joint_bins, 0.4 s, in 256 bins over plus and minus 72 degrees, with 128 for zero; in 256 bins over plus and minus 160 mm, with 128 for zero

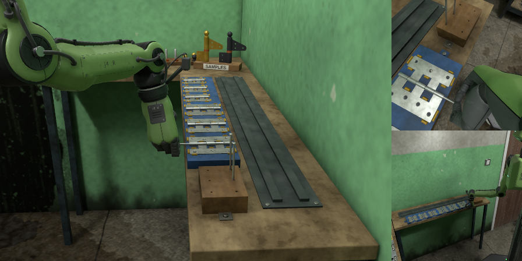R joints 4 11 81 -81 150, 455 -291 18, 58 14 -80, -65 -51 -56, 0, tips 17 38 106, 19 51 108, 7 45 63, -11 43 56. Torso joints 920. Base. Camera -254 -796 406, 78 50 -37, 54 -84 0

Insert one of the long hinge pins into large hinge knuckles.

129 128 127 128 128 0 127 126 129 128 129 129 128 128 128 128 128 128 128 128 128 128
